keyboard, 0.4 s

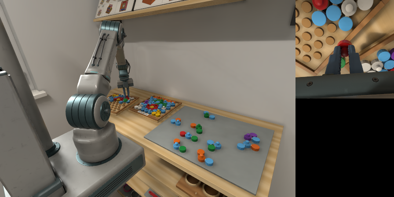R -189 436 1048, -1 100 0, 97 1 26, 13. Base. Camera 524, -4 41 91, 100 9 0

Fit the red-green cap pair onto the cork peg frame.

> a84 f3 w51 q10 x13
